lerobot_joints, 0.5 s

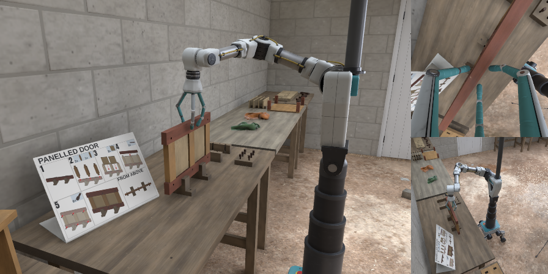R joints 113 10 -104 88 109 -80 -109, 599 70 1108, 6 1 -100, -100 -4 -6, 54, tips 0 -33 199, 29 17 199, -29 17 199. Torso joints 410. Base. Camera -28 1254 1439, 41 -87 -28, -91 -42 0
{"j1.pos": 112.8, "j2.pos": 10.3, "j3.pos": -104.1, "j4.pos": 87.7, "j5.pos": 109.1, "j6.pos": -80.4, "j7.pos": -108.6, "grip.pos": 31, "thumb_x.pos": 0.0, "thumb_y.pos": -33.1, "thumb_z.pos": 199.4, "index_x.pos": 28.5, "index_y.pos": 16.6, "index_z.pos": 199.4, "middle_x.pos": -29.3, "middle_y.pos": 16.8, "middle_z.pos": 199.3, "t1.pos": 410.2, "forward.pos": 0.0, "left.pos": 0.0, "turn_left.pos": 0.0}

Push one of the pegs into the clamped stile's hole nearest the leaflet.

{"j1.pos": 115.3, "j2.pos": 8.3, "j3.pos": -101.5, "j4.pos": 80.5, "j5.pos": 115.0, "j6.pos": -86.8, "j7.pos": -112.6, "grip.pos": 18, "thumb_x.pos": 0.0, "thumb_y.pos": -21.0, "thumb_z.pos": 199.4, "index_x.pos": 18.0, "index_y.pos": 10.3, "index_z.pos": 199.4, "middle_x.pos": -19.3, "middle_y.pos": 11.0, "middle_z.pos": 199.3, "t1.pos": 410.1, "forward.pos": -0.1, "left.pos": -0.1, "turn_left.pos": 0.0}
